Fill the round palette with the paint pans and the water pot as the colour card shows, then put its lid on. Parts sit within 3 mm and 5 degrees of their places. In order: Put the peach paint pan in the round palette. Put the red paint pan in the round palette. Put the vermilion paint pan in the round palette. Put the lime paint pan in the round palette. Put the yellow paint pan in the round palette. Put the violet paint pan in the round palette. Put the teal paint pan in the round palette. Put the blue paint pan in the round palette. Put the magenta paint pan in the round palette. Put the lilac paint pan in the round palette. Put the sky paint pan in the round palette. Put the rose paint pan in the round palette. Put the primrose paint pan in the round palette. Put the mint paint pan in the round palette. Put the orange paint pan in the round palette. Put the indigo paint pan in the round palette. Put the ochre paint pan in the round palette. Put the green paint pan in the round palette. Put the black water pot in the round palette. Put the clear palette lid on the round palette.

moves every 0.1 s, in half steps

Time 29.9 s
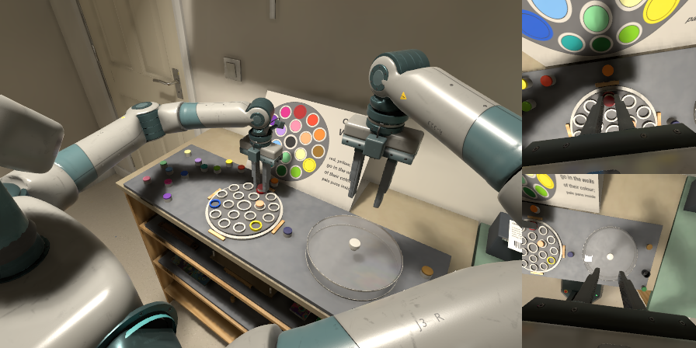C537 R559607367500600500582500443044e581555287 L502655434500600500582500443025e417597442

hold
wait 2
L497500500500500500510
hold
hold
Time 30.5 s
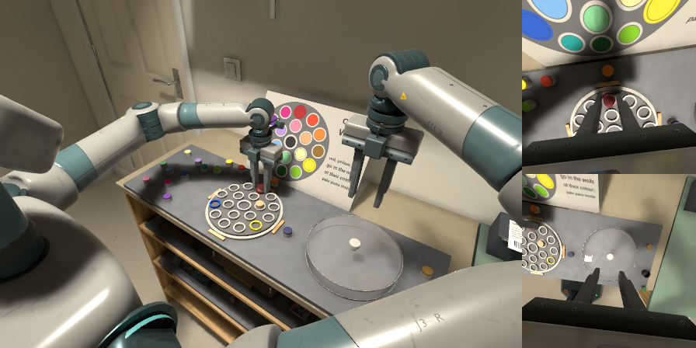C537 R559607367500600500582500443044e581555287 L502655434500600500582500443035e417597442

hold
L497488497
L499468499
L493456507
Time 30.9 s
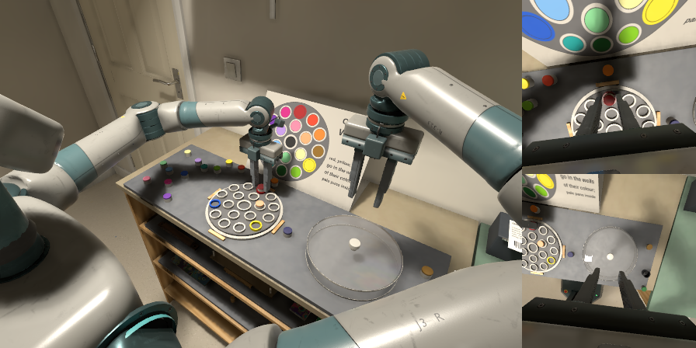C537 R559607367500600500582500443044e581555287 L502653434500600500582500443035e417597442

L483456523
L470470546500500500505
L457484567
L448492586
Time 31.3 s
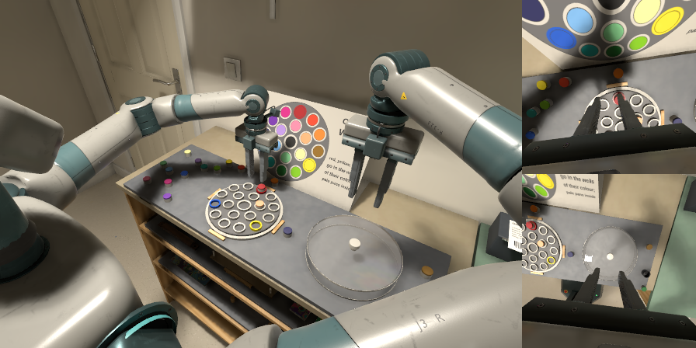C537 R559607367500600500582500443044e581555287 L497648442500600500582500443040e414594443

L441498596e452496512
L439498597e451494511
L442498594
L449502581
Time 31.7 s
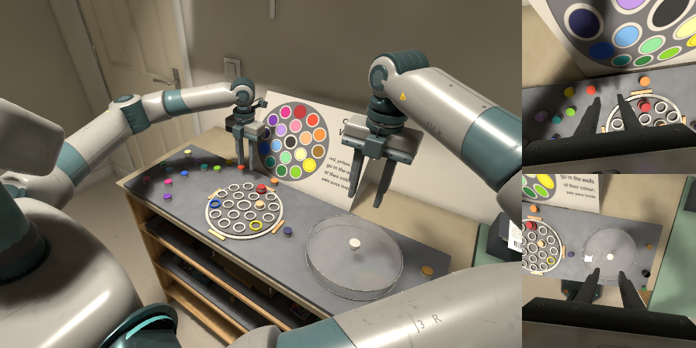C537 R559607367500600500582500443044e581556287 L488648458500600499582499443040e405593445

L457510567
L470520549
L479524530
L488524516
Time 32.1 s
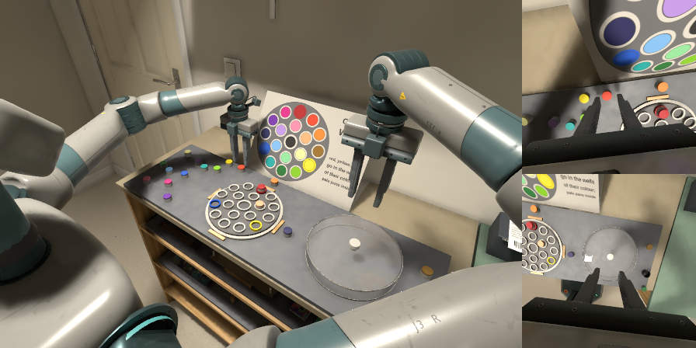C537 R558606367500600500582500443044e581556287 L483651466500600500582500443040e401594446

L494518506
hold
L499504499
hold
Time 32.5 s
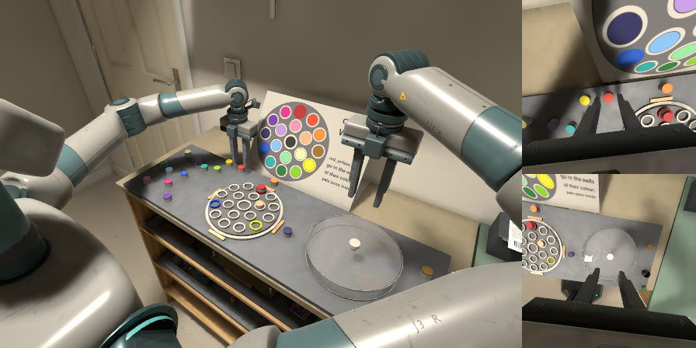C537 R559607367500600500582500443044e581556287 L483654467500600500582500443040e400596446

L499500499
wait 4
L500498497
hold
hold
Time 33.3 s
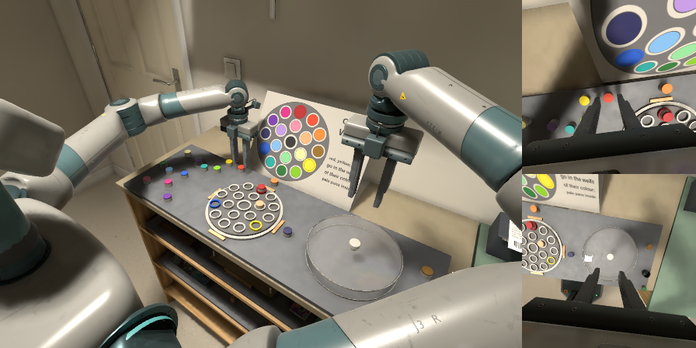C537 R559607367500600500582500443044e581556287 L483654467500600500582500443040e400596446

hold
L499516499
L500532500
L499534499
L499522499
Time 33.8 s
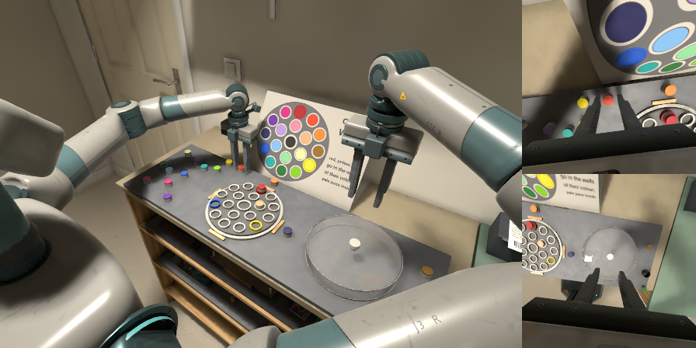C537 R559607367500600500582500443044e581556287 L483658467500600500582500443040e401598446

L499508499
hold
hold
L499498499500500500460
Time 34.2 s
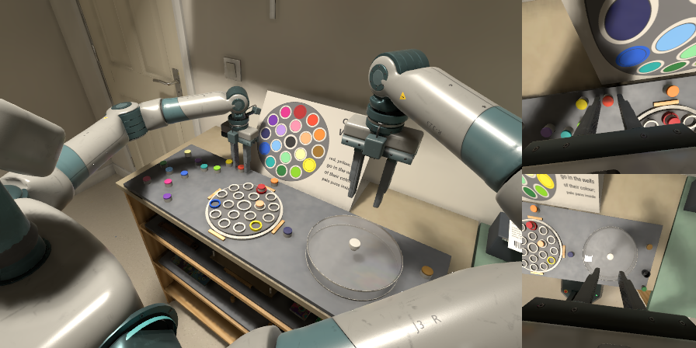C537 R559607367500600500582500443044e581556287 L483659467500600500582500443040e400599446

hold
L499498499
hold
L499488499
L499470499
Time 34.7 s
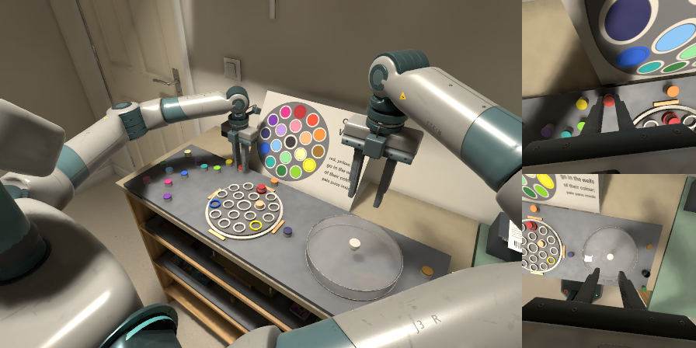C537 R559607367500600500582500443044e581556287 L483658467500600500582500443025e401599446

L504450490
L514436474e517466497
Re500496503 L527436451e530464495
L543446427e544470492
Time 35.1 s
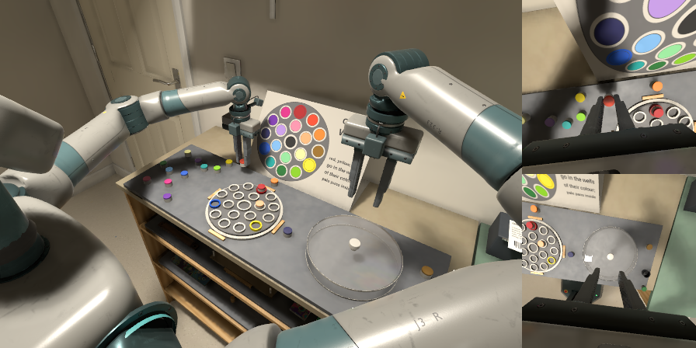C537 R558606367500600500582500443044e581555287 L486649463500600500582500443025e402594446

L552464409e549482489
L561480397
L562492396
L565496393
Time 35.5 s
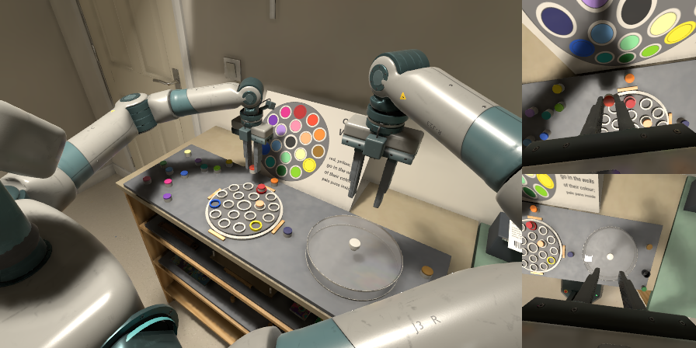C537 R559607367500600500582500443044e581556287 L496646446500600500582500443025e411591444

L562498396
L558500400
L551506413
L541514429
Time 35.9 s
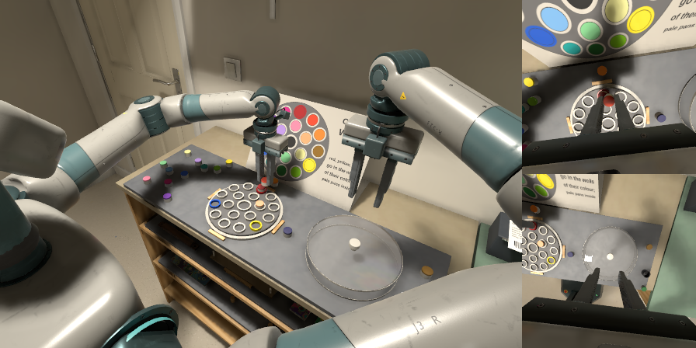C537 R559607367500600500582500443044e581556287 L506646430500600500582500443025e421592440

L529522450
L518526467
L508524483
L503518491
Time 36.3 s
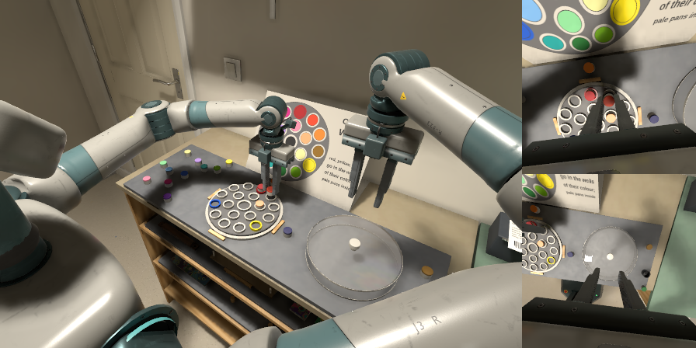C537 R559607367500600500582500443044e581556287 L509650425500600500582500443025e426595439

L499510496
Le501498499
hold
L497498500
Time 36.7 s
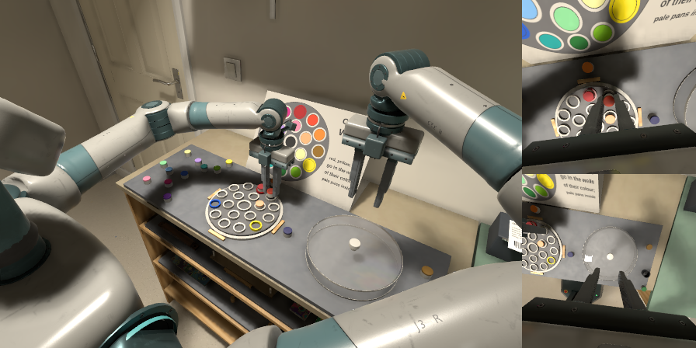C537 R559606367500600500582500443044e581555287 L509652425500600500582500443025e426595439

hold
hold
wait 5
L496508501
L496518501
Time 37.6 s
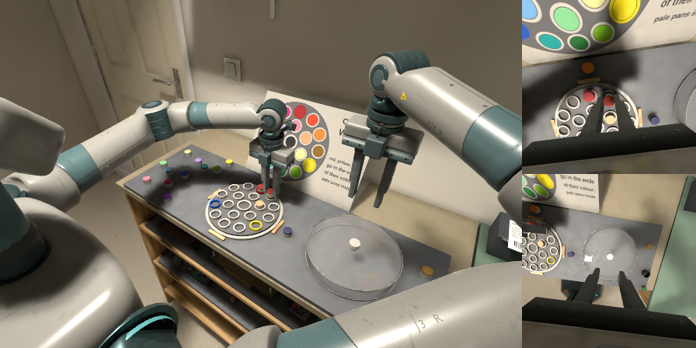C537 R559607367500600500582500443044e581555287 L509652425500600500582500443025e426595439

L496522501
L497518500
hold
L496504499
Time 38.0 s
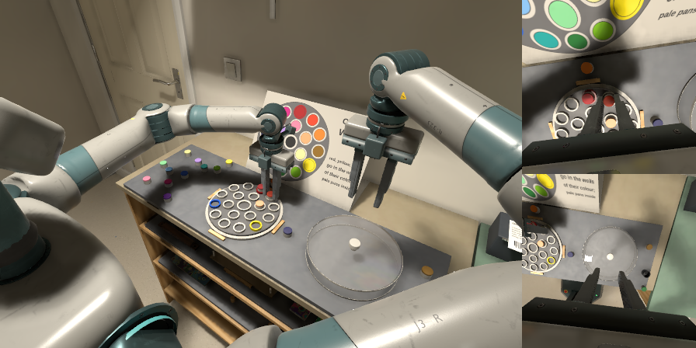C537 R559607367500600500582500443044e581555287 L509655425500600500582500443025e426597439

hold
hold
hold
L497500500500500500510
hold
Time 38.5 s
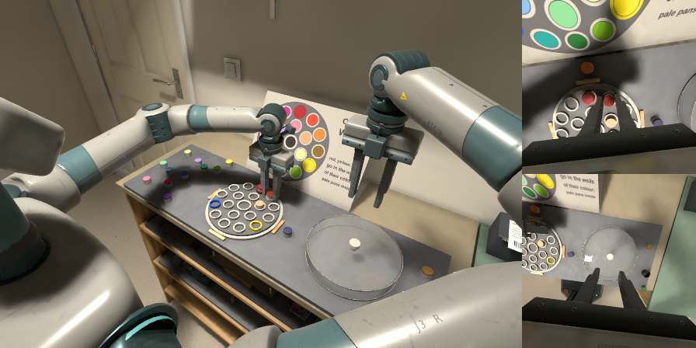C537 R559607367500600500582500443044e581555287 L509655425500600500582500443035e426597439

hold
hold
L496488499
L496470499
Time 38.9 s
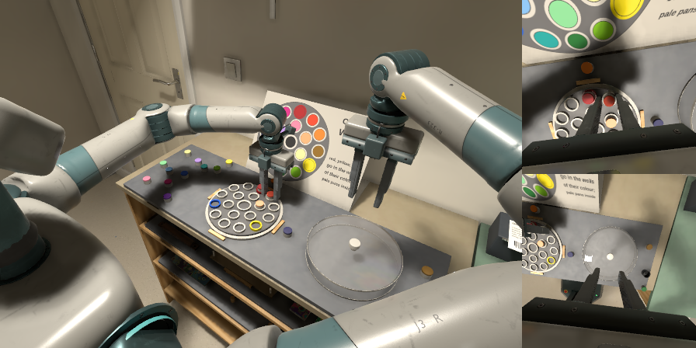C537 R559607367500600500582500443044e581555287 L509655425500600500582500443035e426597439

L487456507
L472456520
L447468540
L423482562
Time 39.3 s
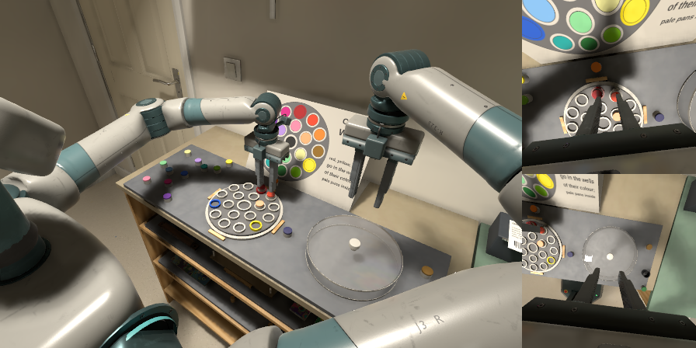C537 R559607367500600500582500443044e581555287 L504648429500600500582500443035e422594440

L404494577e404500530
L393498585e399500527
L388498590e390502524
L387498591e393504519
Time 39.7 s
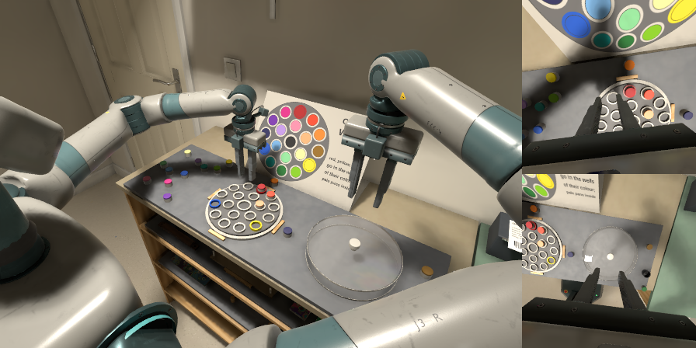C537 R559607367500600500582500443044e581555287 L487648443500600500582500443035e405594445

L387500591e397506514
L387506591e398508510
L393512585e408508506
L404520577
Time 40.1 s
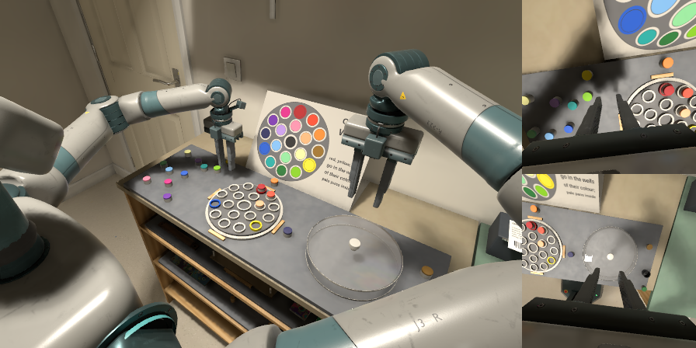C537 R558607367500600500582500443044e581555287 L469650459500600500582499443035e387594447

L422522561
L444524543
L465518527
hold
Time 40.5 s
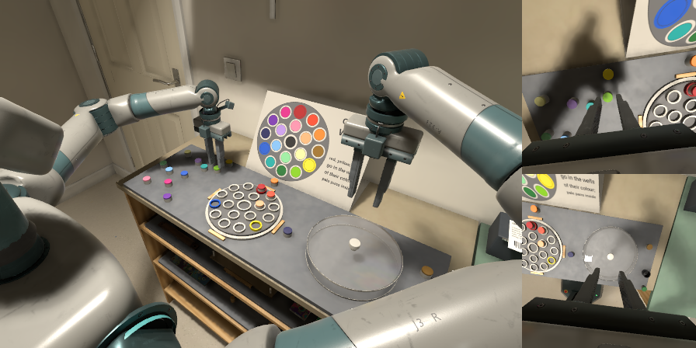C537 R558606367500600500582500443044e581555287 L460653466500600500582500443035e378597447

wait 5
L500498497
hold
hold
L501516499
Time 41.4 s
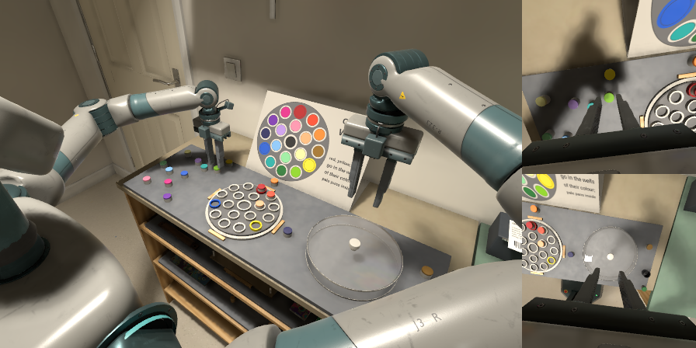C537 R558607367500600500582500443044e581555287 L460654466500600500582500443035e377597447

L501532499
L500536500
L500524500
hold
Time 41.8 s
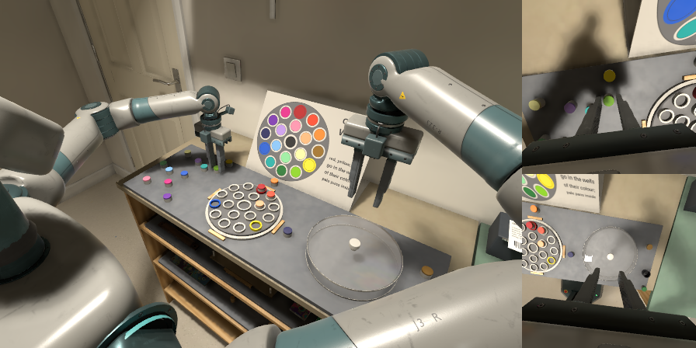C537 R558607367500600500582500443044e581555287 L460659466500600500582500443035e378599447

hold
hold
L499498499500500500465
hold
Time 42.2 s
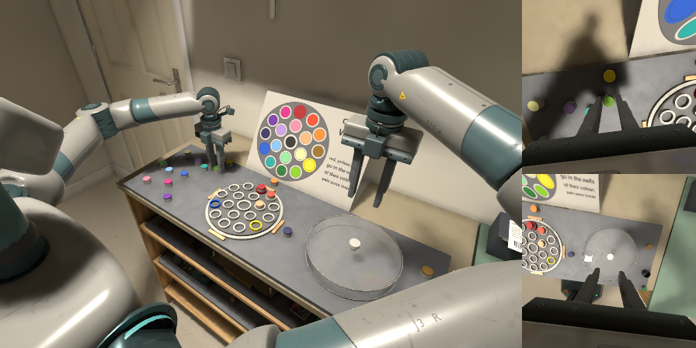C537 R558607367500600500582500443044e581555287 L460659466500600500582500443025e378600447

hold
hold
L497488497
L497468497
L501448487
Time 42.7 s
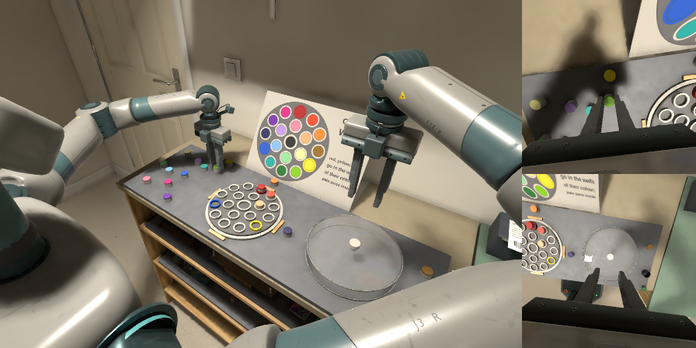C537 R558607367500600500582500443044e581555287 L460658466500600500582500443025e377599447

L509436470
L520442442
L528456416e525478502
L535474395e533486501
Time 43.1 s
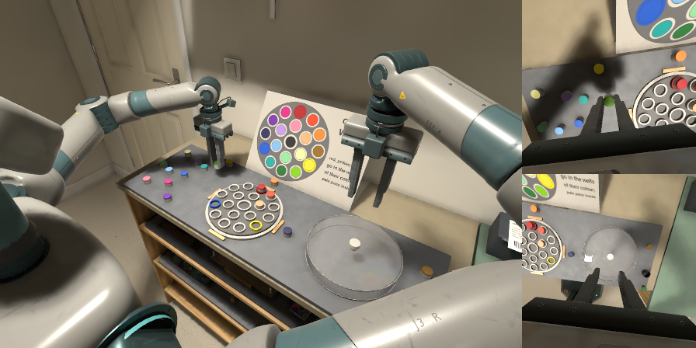C537 R558606367500600500582500443044e581555287 L463648457500600501582500443025e379595447

L539488385e538494501
L540496378e547500501
L540498378e554500499
L542498376
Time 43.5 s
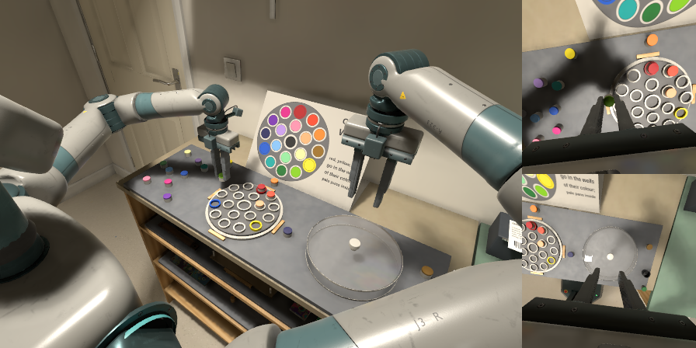C537 R559607367500600500582500443044e581555287 L470647437500600501582501443025e386594447

L542498376
L542498376
L542498376
L542498376
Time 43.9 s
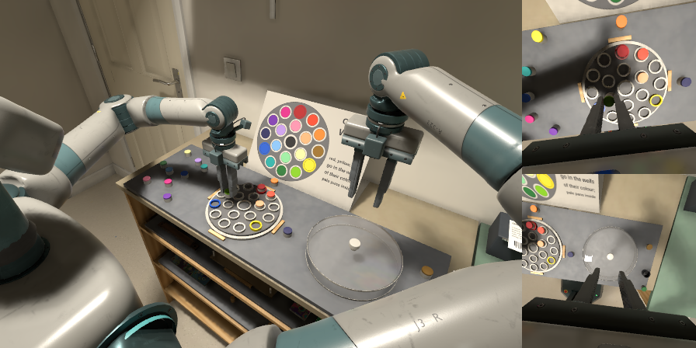C537 R559607367500600500582500443044e581555287 L478647417500600501582500443025e398593446

L540500375
L538506383
L532514395
L525520416
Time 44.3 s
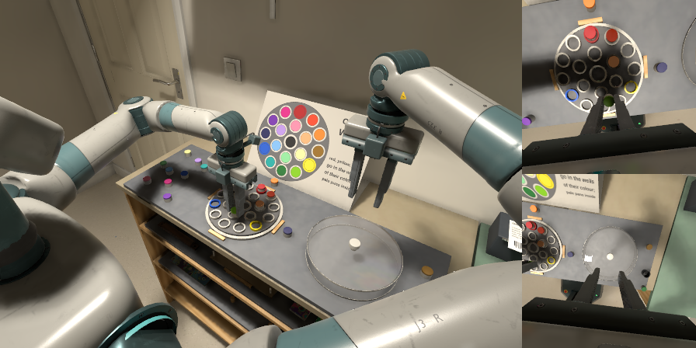C537 R559607367500600500582500443044e581555287 L484649398500600501582501443025e412594443

L519522440
L511518463
hold
hold
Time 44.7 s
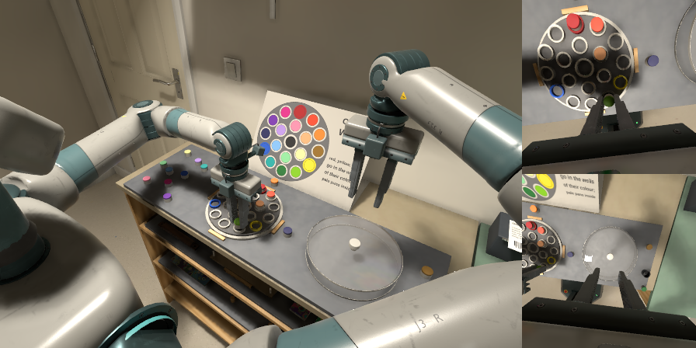C537 R559607367500600500582500443044e581555287 L486652392500600500582500443025e419596441

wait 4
L496500501
hold
hold
hold
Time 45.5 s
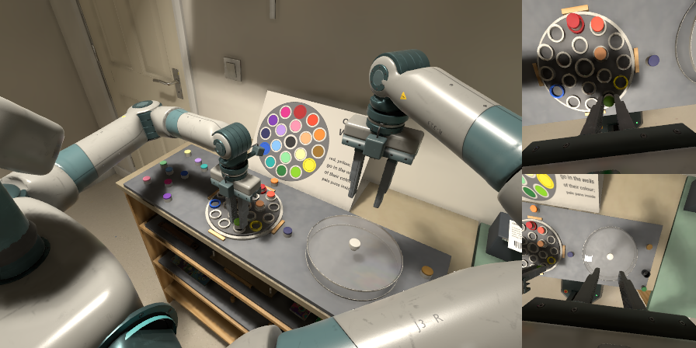C537 R559607367500600500582500443044e581555287 L486652392500600500582500443025e418596441

hold
L497508500
L497518500
L497522500
L497518500
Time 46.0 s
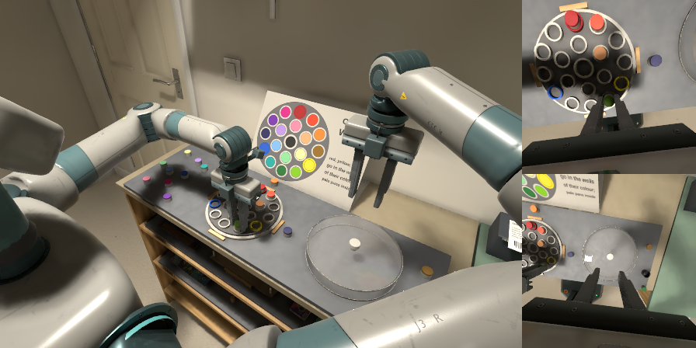C537 R559607367500600500582500443044e581555287 L486655392500600500582500443025e418597441

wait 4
L497502500500500500510
hold
hold
hold
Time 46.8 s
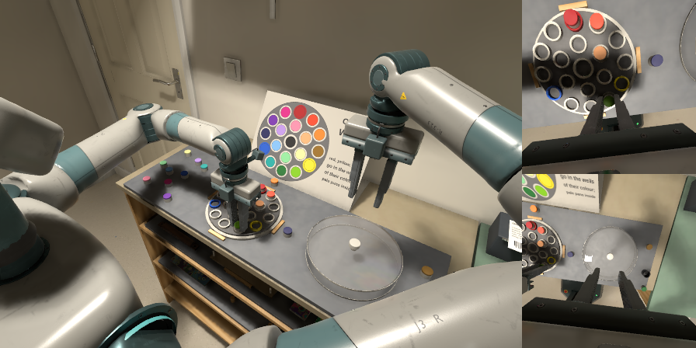C537 R559607367500600500582500443044e581555287 L486655392500600500582500443025e418598442

hold
L499498499
L499488499
L497468497e503474500
L496456510
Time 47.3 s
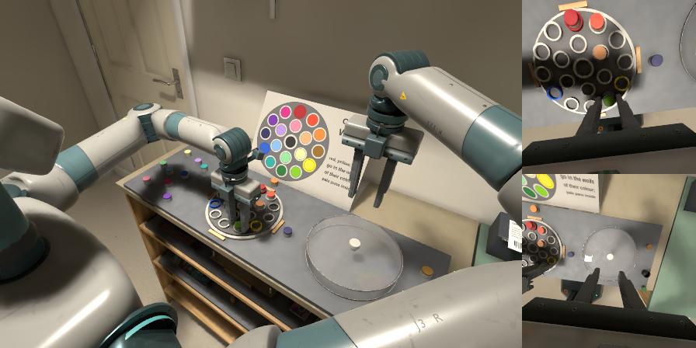C537 R559607367500600500582500443044e581555287 L486654392500600500582500443035e418597441

L492456531
L485470561500500500505
L479484591
L475494615
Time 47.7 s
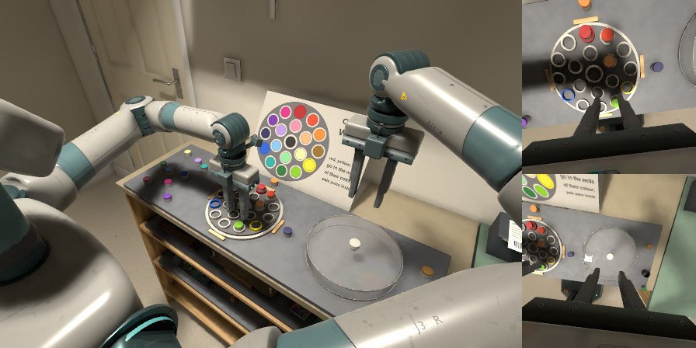C537 R559607367500600500582500443044e581555287 L485649398500600500582500443040e412593443

L472498629
L471498636
L471498636
L471498636
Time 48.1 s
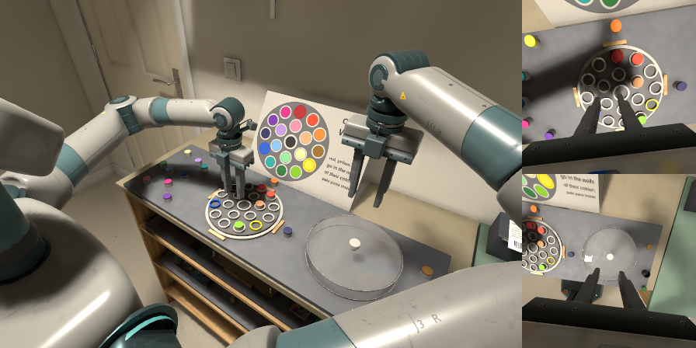C537 R559607367500600500582500443044e581555287 L480648422500600499582500443040e400594446

L471498636
L471498636
L471498636
L473500638e479496502
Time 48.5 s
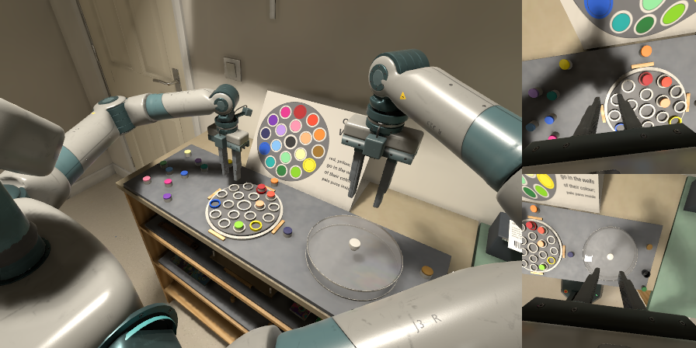C537 R559607367500600500582500443044e581555287 L476648445500600499582500443040e392595447

L473504638e489496500
L474512628e494498500
L476520614
L482522591
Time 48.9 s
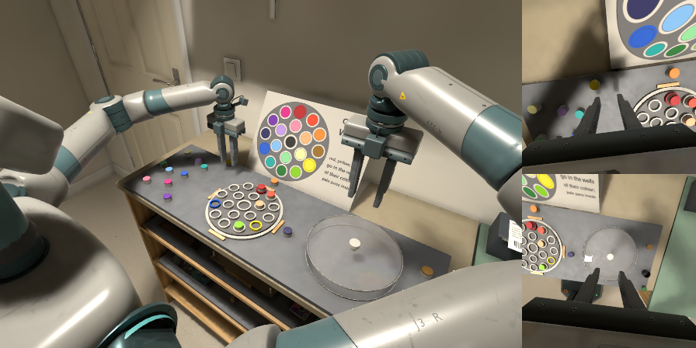C537 R558607367500600500582500443044e581555287 L472650467500600499582500443040e390594447

L488522567
L492518540
hold
hold
